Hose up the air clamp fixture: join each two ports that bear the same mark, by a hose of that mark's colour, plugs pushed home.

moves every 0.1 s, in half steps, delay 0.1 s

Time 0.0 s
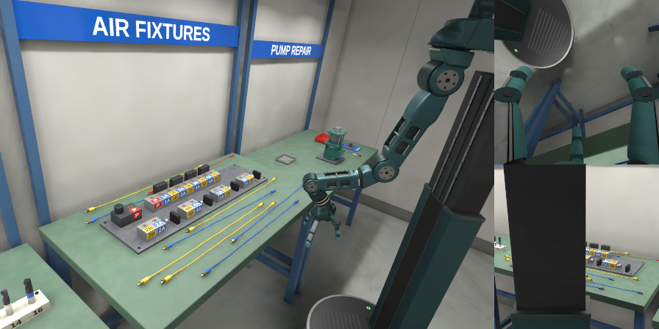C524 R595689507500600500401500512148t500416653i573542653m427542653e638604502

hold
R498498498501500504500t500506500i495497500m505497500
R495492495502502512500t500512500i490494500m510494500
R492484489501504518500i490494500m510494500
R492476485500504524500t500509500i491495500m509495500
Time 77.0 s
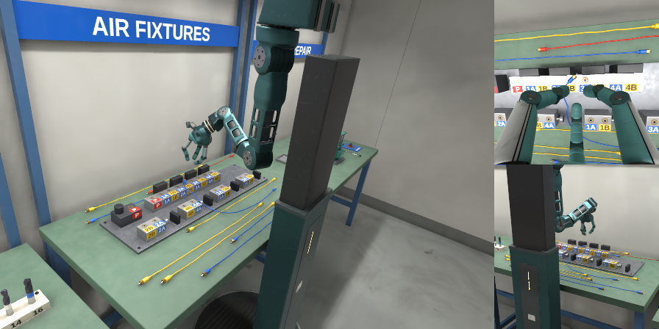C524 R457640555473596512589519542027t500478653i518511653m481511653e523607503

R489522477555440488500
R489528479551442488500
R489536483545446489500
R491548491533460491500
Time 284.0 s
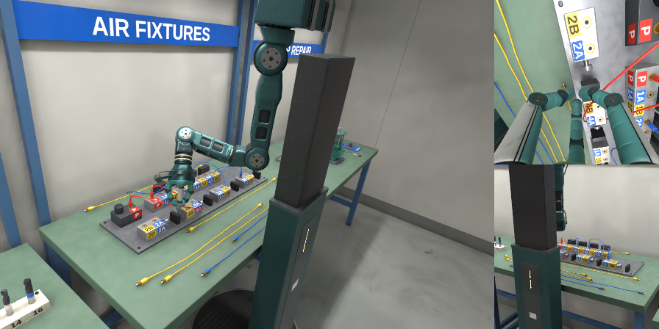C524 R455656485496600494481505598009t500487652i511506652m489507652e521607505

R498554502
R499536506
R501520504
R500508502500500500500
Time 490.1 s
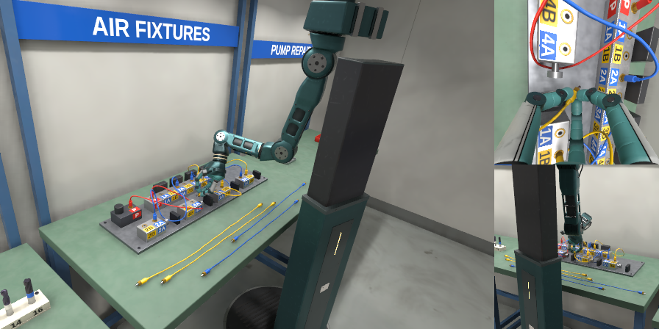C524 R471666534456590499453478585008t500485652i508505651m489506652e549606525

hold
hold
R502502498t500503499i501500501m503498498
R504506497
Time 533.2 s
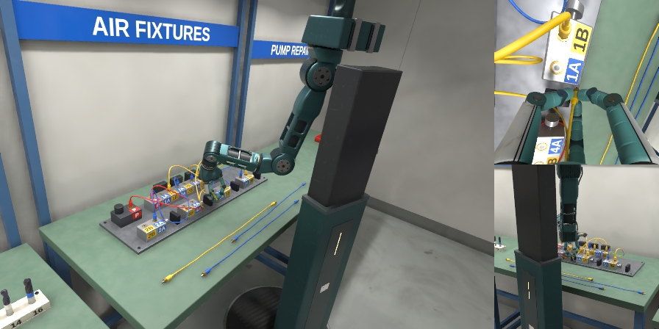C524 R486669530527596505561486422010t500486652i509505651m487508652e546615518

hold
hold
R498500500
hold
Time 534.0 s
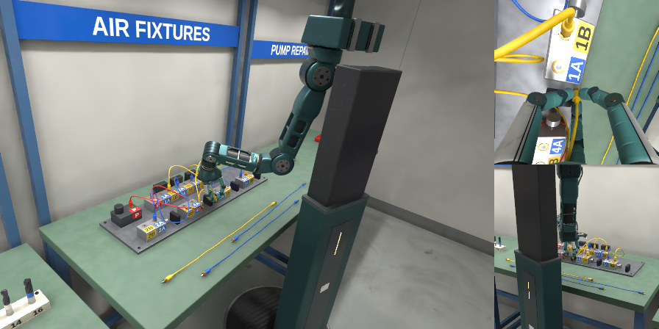C524 R485669530527596505561487422010t500486652i511506652m487507652e546615518

Rt500517491i478488486m522487485
Rt500522487i473484479m528484479
Rt500524485i470483475m530482475
Rt500526482i467481471m533481471
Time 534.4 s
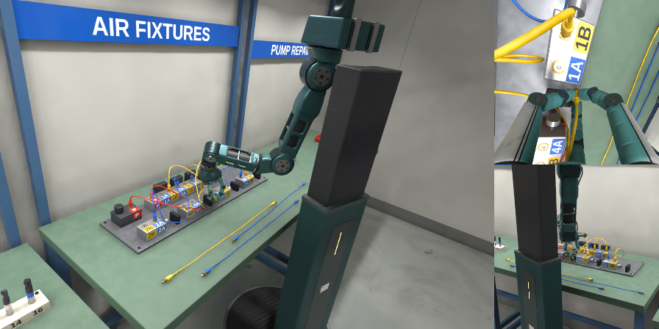C524 R485669530527596505561487422006t500489651i509505651m489506651e546615518

Rt500528480i465480467m536479467
R504490501
R512474502
R516454498498500500500t500523485i470483474m531482474
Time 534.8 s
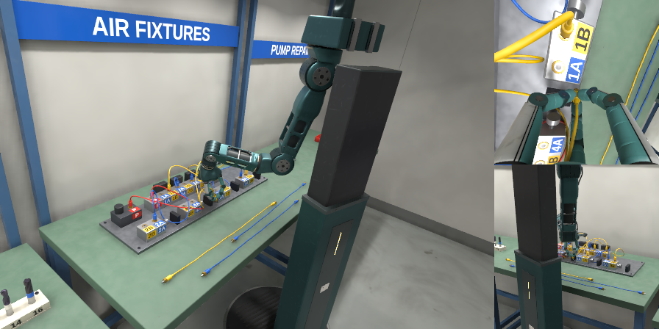C524 R486668530527596505561487422006t500489651i509505651m489506651e546615518

R510430486498498502500t500520488i474485480m527484480
R501412465497496508500t500521487i472484478m529483478
R491400441494492515500t500524484i469482473m532482473
R477400425491490524500t500527481i466481469m535480468
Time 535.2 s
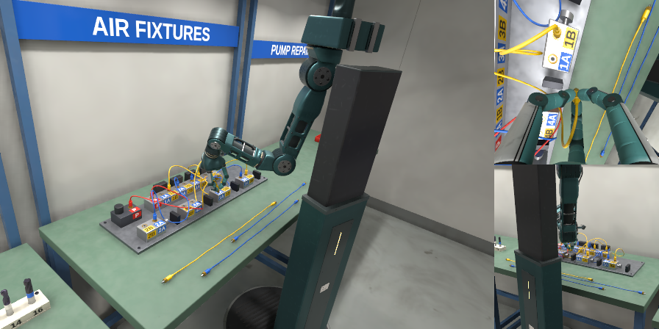C524 R487652525522597503563488423006t500489651i509505651m489506652e547616518

R456408420489488532500t500528480i465480467m536479466
R429440428489492532500
R405486445492500527500
R398532466495506519500
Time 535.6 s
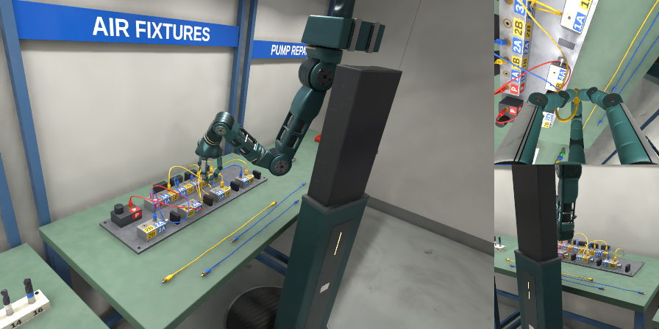C524 R476637509501600497569497428006t500489651i509505651m489506651e542614514

R409566485496506513500
R433580500497504508500
R460576504499502506500
R482562503499502504500
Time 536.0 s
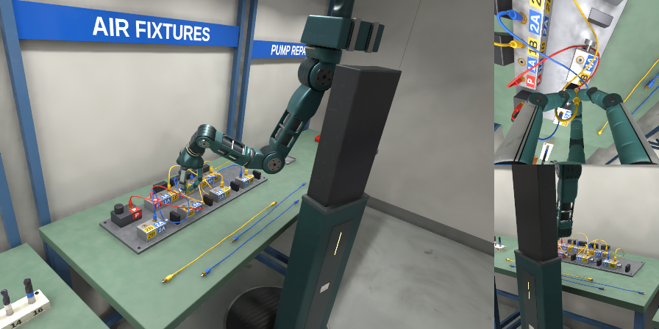C524 R458650506493600495567501426006t500489651i509505651m489506651e536612512

R496546503
R502530502t500526482i467481470m534480470
R500514502t500521487i473484478m528484478
R500506502t500519488i474485480m527484479
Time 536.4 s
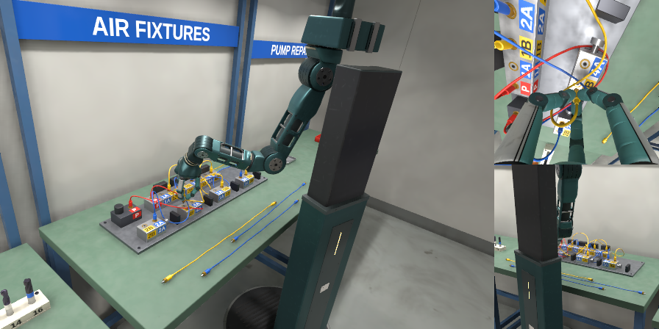C524 R457658506492600495566502425006t500489651i509505651m489506651e537612512

hold
Rt500520488
hold
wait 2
R498502502499500490500
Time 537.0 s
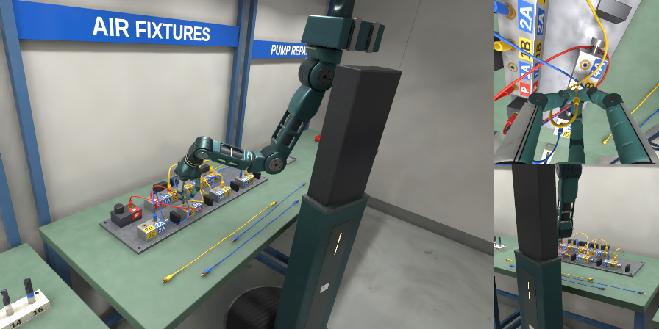C524 R457658507492600495566502425006t500489651i509505651m489506652e537613512

R499502504499500482500
R499504504500500486500
R500506500
R502508500
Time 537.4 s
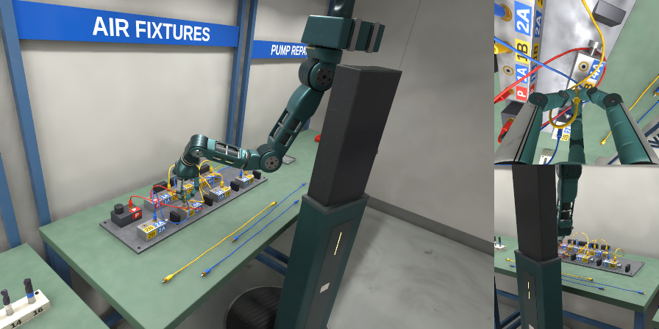C524 R457659507500600495566496425006t500489651i509505651m489506652e533611512

hold
R502506500
R500506500
R498508500
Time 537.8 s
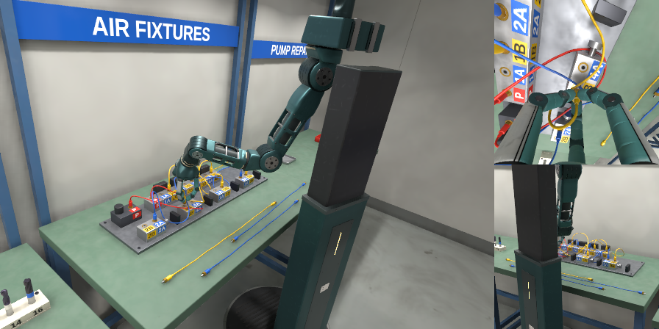C524 R457660507500600495566496425006t500489651i509505651m489506652e533611512

R498508500
R500506500
R502506500t500523485i471483475m530482475
Rt500526483i468481471m533481471
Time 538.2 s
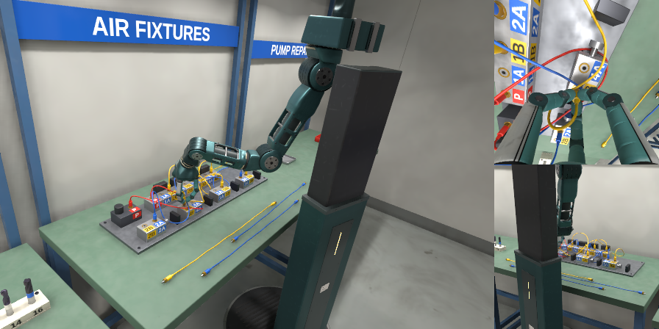C524 R457661507500600495566496425006t500489651i509505651m489506652e533611512

Rt500528480i465480467m536479467
hold
hold
R502510500
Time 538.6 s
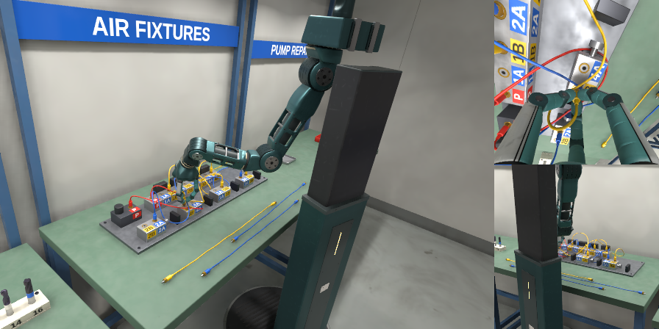C524 R457661507500600495566496425006t500489650i509505651m489506651e533611512

R500516502
R500520502
R502524500500500498500
R502526500
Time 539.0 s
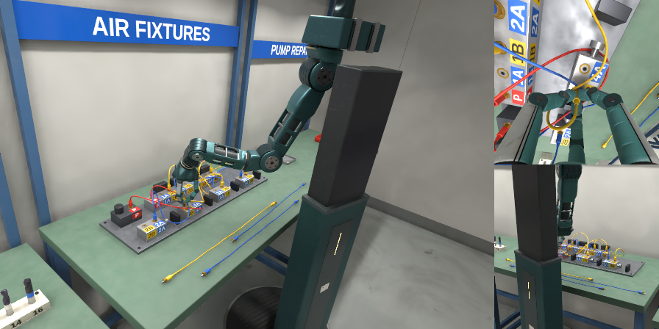C524 R457662507499600494567496425005t500490650i509505650m489506651e533611512

R502528502
R502530502
hold
R502524500
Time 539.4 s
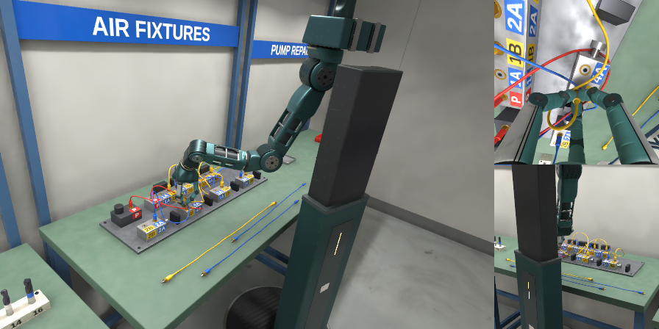C524 R457664507500600494567496425005t500490650i509505650m489506651e533611512

hold
hold
R502522500
R502514500
R502506500
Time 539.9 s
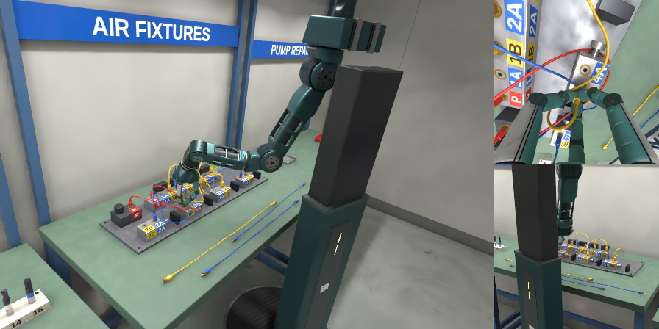C524 R457664507499600494567496425005t500490650i509505650m489506651e533611512

R502500500
R502496500
R502496500
Rt500523485i470483475m531482474
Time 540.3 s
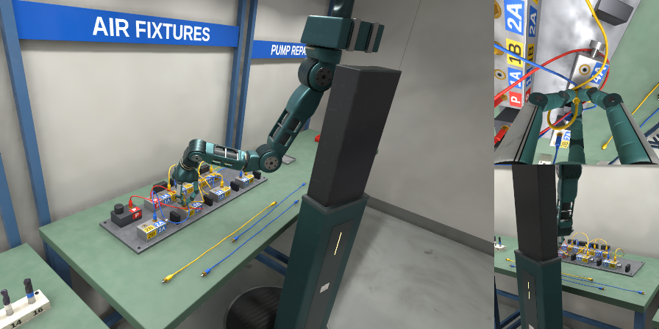C524 R457663507501600494566495425005t500489650i509505650m489506651e533611512

Rt500522486i471483476m530483475
Rt500525483i468482472m533481471
Rt500528480i465480467m536479467
hold
Rt500527481i466480468
Rt500520487i473485478m528484478
R502500500t500505497i491495494m510494493
Rt500493501i506503501m496502500
R502496500t500493502i506504502m496502501
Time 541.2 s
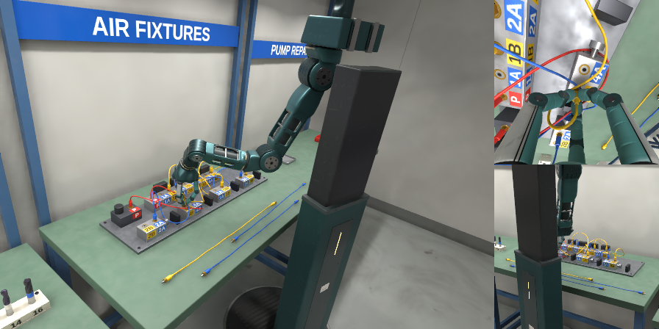C524 R457663507500600495566496425006t500489651i509505651m489506651e533611512

R500480500t500489502i511506502m492505501
R502460502t500493501i508505501
R510434503t500496500i504502500m496502500
R525416502t500501500
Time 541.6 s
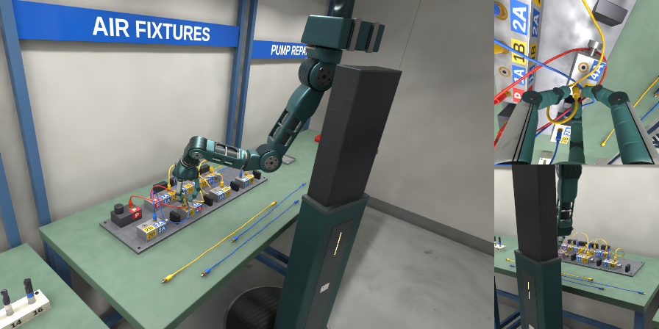C524 R457659507500600494566496425025t500478653i518510653m482510652e533611512

R553406500t500501500
R581412500503496495500
R607448513510488486500
R621488529519478479500
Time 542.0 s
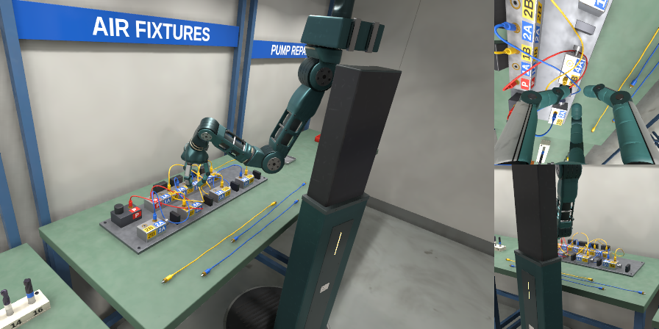C524 R467641507500600495567496426027t500479652i519511652m481511652e536612512

R627518542524472472500
R624532548528472468500
R622540549527472464500
R620542549527472462500
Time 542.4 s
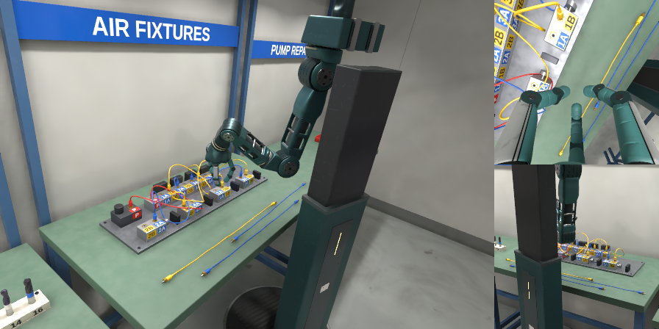C524 R493642516517598513578495438026t500479652i519511652m481511652e552616515

R620542549526472460500
R620542549526474458500
R618546547526476456500
R614550546528478454500
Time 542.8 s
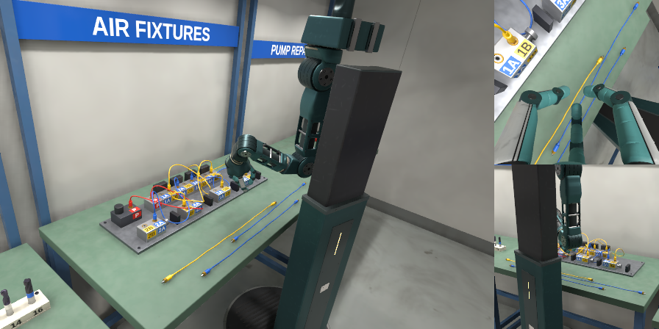C524 R519650527538585536586482452026t500479652i519511652m481511652e571617522

R600560546524482454500
R577568543520486461500
R551570533514492472500
R531566522508496485500
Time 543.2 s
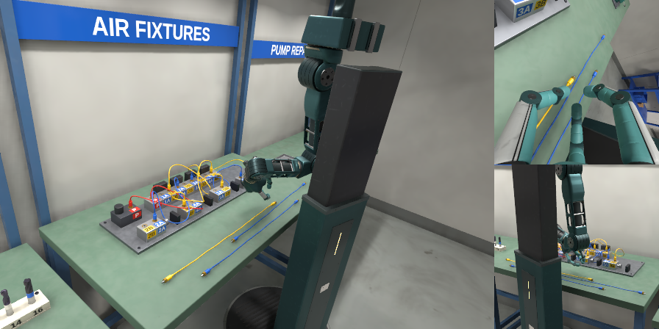C524 R540662538555562556583463459026t500479652i519511652m481511652e582615529

R516550514501498494500
R509534507
R503518504
R500508502
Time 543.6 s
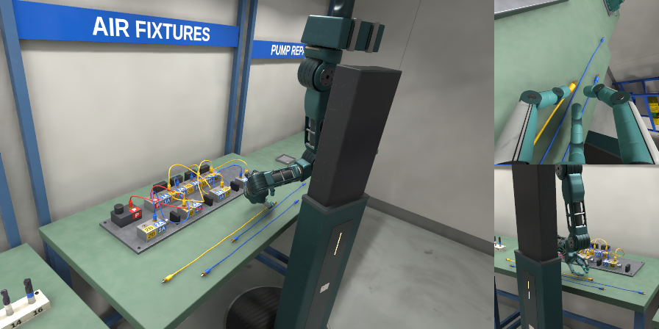C524 R545672541558555560581458460026t500479652i519511652m481511652e582615529

R500502500
hold
hold
hold
R518508510500496500500t500497500i502501500m498501500
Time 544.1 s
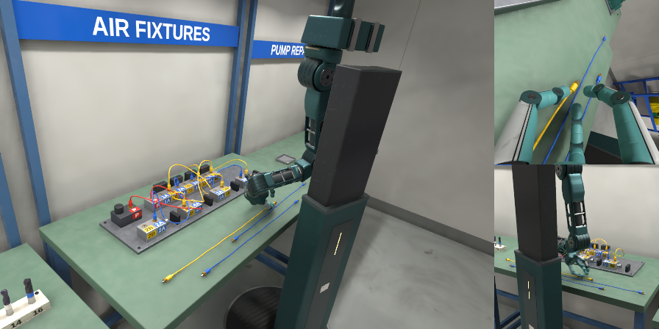C524 R545673541558556559581458460026t500479652i519511652m481511652e583615529

R535516517500490500500
R535522519
R523522517
R512516512
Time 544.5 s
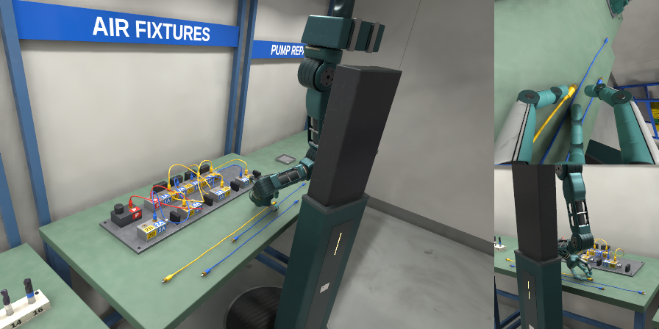C524 R551677545555556562583458464031t500476652i520512652m479512652e587613532

R503508506t500503500i498499500m502499500
R498506502t500507501i493496500m506496501
R496506503t500503501i498499500m502499501
R496506503t500503499i494497498m505497499
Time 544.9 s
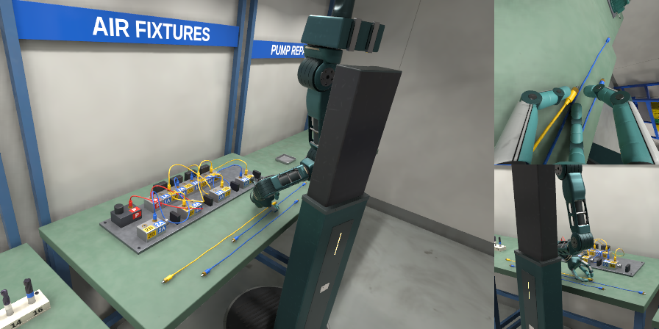C524 R551678546555556562583458463022t500482652i517510653m483510652e588613532

R494506503t500507497i489494495m509495496
Rt500508497i487493495m511494495
hold
hold
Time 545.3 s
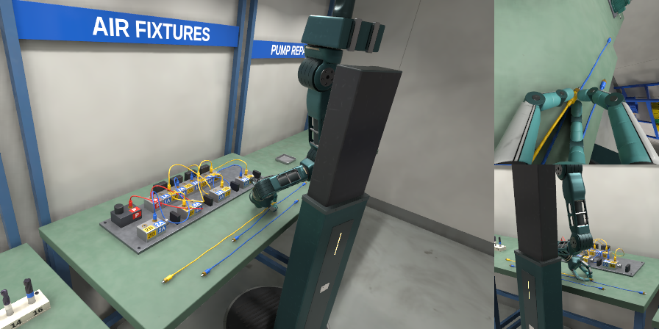C524 R551679546555556562583458463008t500486651i507504648m487507651e588613531

Rt500506498
R498498500m509495496
R498494500
R500484500t500505498i501500501m508496497
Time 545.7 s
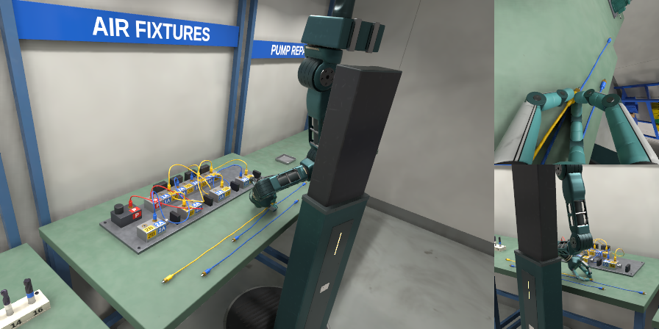C524 R550679546555556562583458463005t500486651i504502647m488507651e588613531

R500472500t500503499i504502503m504498499
R500464498t500502499i504503503m503498499
R500464498
R500470500
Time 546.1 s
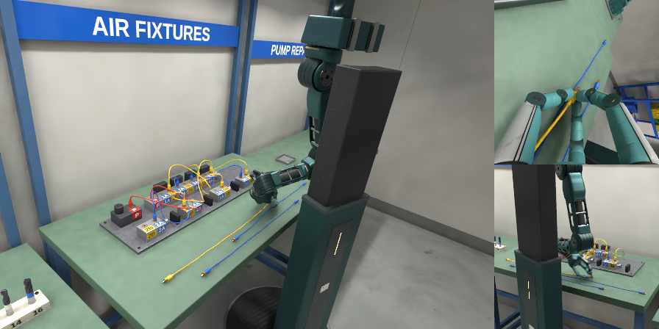C524 R550673546555556562583458463008t500486652i507504650m487507652e589613532

R500480502
R500490500
R500496500
hold
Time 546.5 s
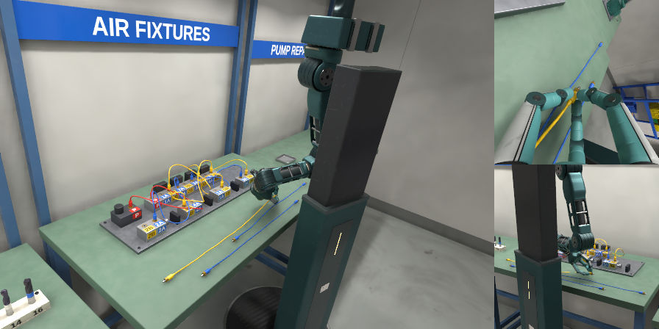C524 R551669546555556562583458463009t500485652i508505650m487507652e590612532

hold
R489480492499502506500
R473458482494506515500
R447444467487514524500
R423440455481522533500
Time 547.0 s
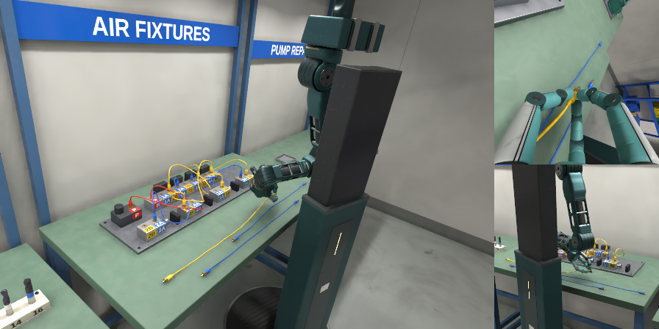C524 R548665544553560560585462463009t500485652i508505650m487507652e590612532

R399438448478526540500
R387440446476528542500
R379446449476532542500
R374456456476536540500
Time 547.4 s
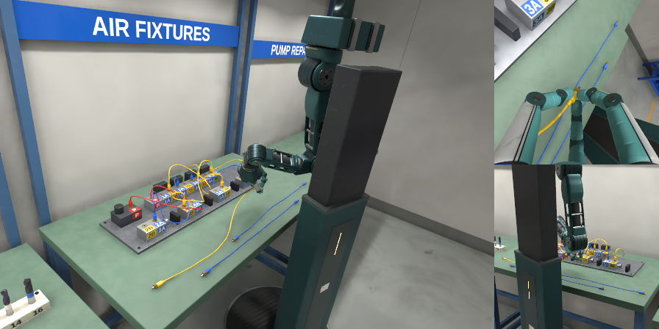C524 R529653533543581540585478452009t500485652i508505650m487507652e579616525

R368472467477540534500
R370494481478544528500
R386530507484540516500t500504498i499499499m505497497
R411562529491532507500t500505498i498499499m506496497
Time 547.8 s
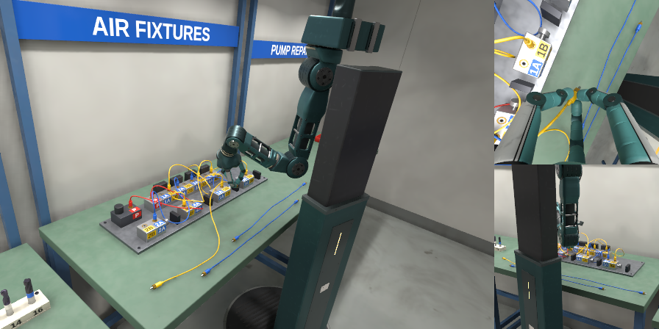C524 R501647525529595514573488432009t500485652i508505650m487507652e557617518

R446576532496520503500i497498498m507496496
R475574522498510502500t500506498i497498498m508495496
R493558509t500507497i496498498m509495495
R498538500i497498498
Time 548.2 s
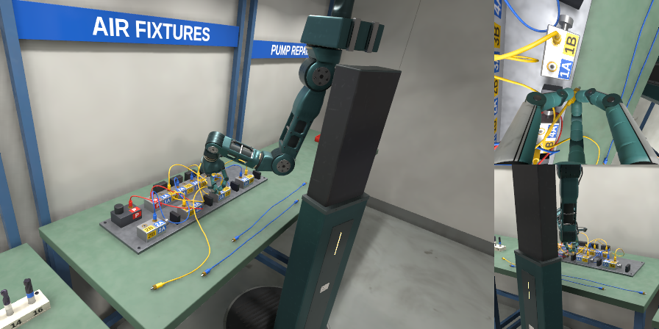C524 R488661530528596504560486422006t500486652i506503649m488507651e547616518

R498520498t500506497i499500500m507496496
R498510498t500503498i504502502m504498498
Rt500502499i505503503m503498499
hold
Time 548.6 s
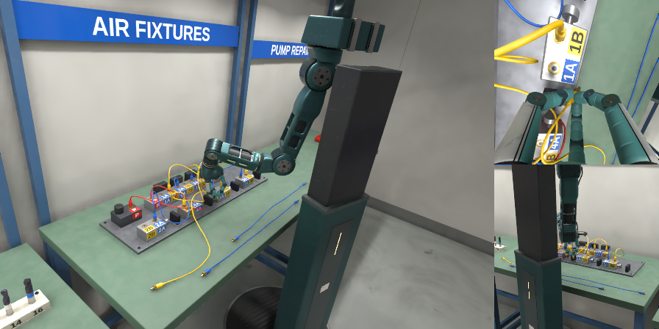C524 R487667530527596505560487422005t500486652i504502648m488507651e547616518

hold
Rt500503499
hold
hold
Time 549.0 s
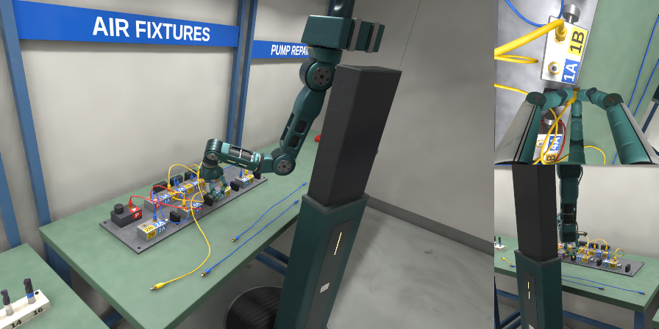C524 R487667530527596505561487422009t500485652i508505650m487507652e547616518

R498502500m503498498
R496504503498500500500
R496506501
R496506501
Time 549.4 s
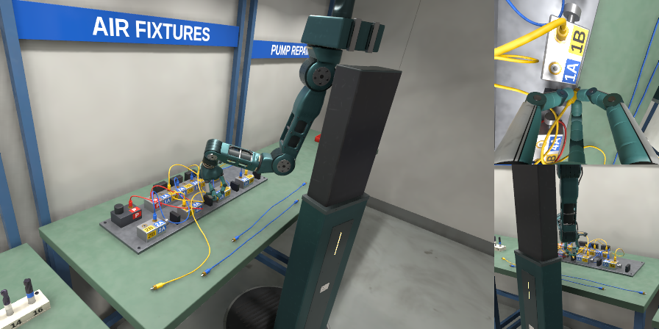C524 R487667530527596504561486422009t500486652i508505650m487507652e547616518

R494506499
R492508499m503498499
R492508499t500501500i501501501
R492508501m503498499
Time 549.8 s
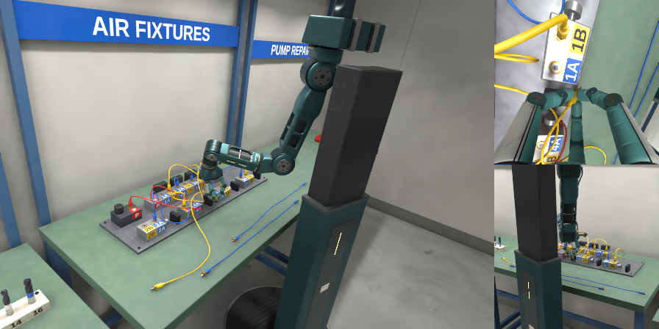C524 R486668530527596504561486422009t500487651i508505650m486508652e547615518

hold
R496502503
Ri499500499
Ri498499499
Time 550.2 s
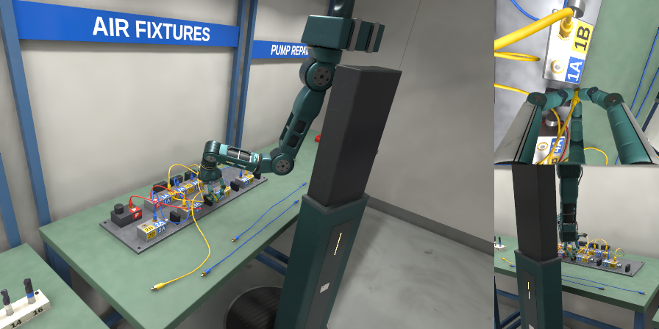C524 R486669530527596504561486422011t500486652i510506651m486508652e546615518

Rm503499499
Ri498500499m503499499
Ri498500499m503499499
Rt500499500i498500499m504499499
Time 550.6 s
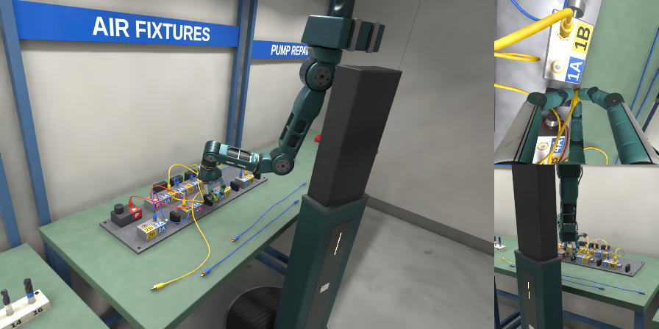C524 R486669530527596504561486422011t500486652i510506651m486508652e546615518

Rt500504498i492497496m510496496
Rt500515492i482490488m521488487
Rt500526484i470483475m532481474
Rt500522487i474485480m528484478
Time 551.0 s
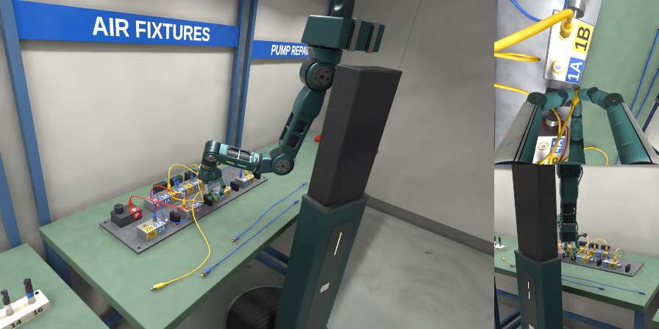C524 R485669530527596504561486422007t500488651i509505650m488507652e546615518

Rt500520488i476486482m527485480
Rt500520487i475486480m528484478
R502494500t500520488i476486482m527485480
R510476503
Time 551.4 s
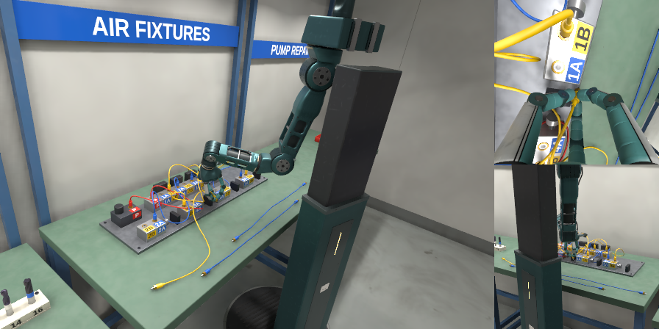C524 R485669530527596504561486422006t500489651i508505650m488507652e546615518

R516452502
R510422497501502504500
R493396491499506510500t500522486i474485478m529483476
R470378490501514522500t500525483i471483474m533481472
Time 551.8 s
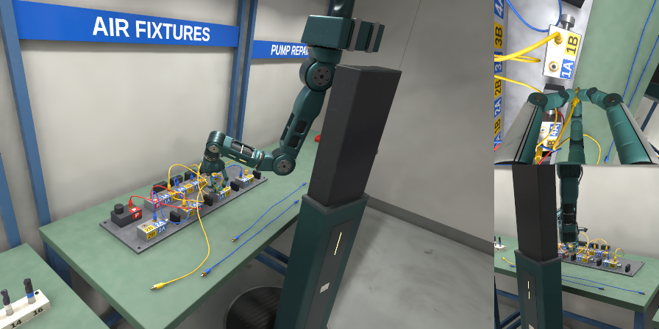C524 R487656530525597504560488421006t500489651i508505650m488507652e548616518

R446378502503524532500t500528481i468482470m535480468
R416404533504538538500t500528480m536479467
R394440564505552536500
R387482583505560532500i468482470
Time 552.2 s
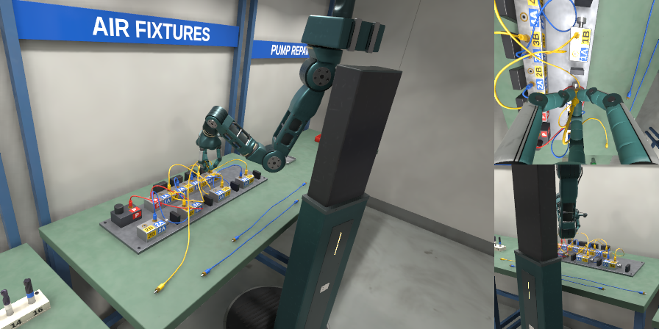C524 R473634533502600503543502410006t500489651i508505650m489507651e538613518

R395520584504556526500
R419566567503542518500
R448594544502526512500
R473600524
